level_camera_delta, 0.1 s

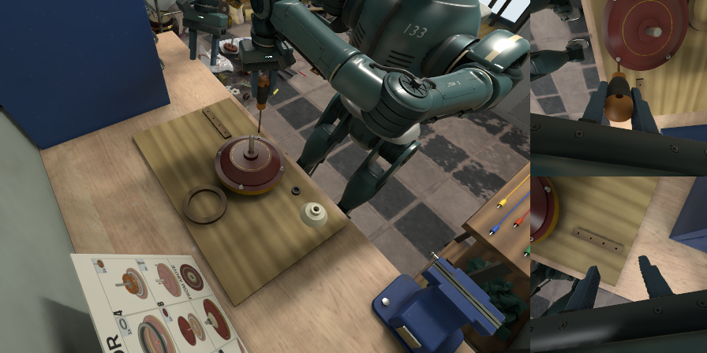R -144 475 738, -12 94 -33, -94 0 34, 54. L 27 440 565, -1 100 1, -97 0 -26, 30. Base. Camera 667, 6 82 57, 100 -8 0

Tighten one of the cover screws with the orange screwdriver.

R500500500 L500500500500500499489 B500500500
